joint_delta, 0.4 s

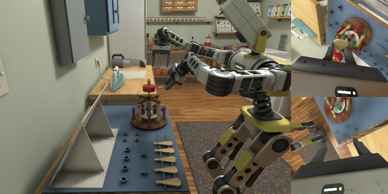R joints 96 54 -69 83 -75 101 -41, 492 -274 298, 9 33 -94, 97 -26 0, 83. L joints 92 23 -83 110 -116 70 -78, 470 -47 229, 50 -41 -77, -6 87 -50, 30. Torso joints 369. Base. Camera 601 1005 562, -1 -94 -35, -100 1 0

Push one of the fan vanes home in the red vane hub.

L498501500475507489474470 B500500500
